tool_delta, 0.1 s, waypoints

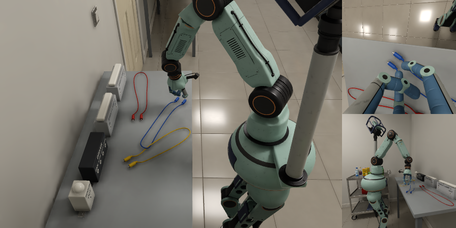R 15 895 1140, 19 93 31, -44 36 -82, 22, tips 0 28 102, 12 7 147, -12 7 147. Base. Camera 982, -3 67 74, 100 4 0

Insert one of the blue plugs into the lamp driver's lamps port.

R490520536501500503499t500500500i500500500m500500500 B500500500
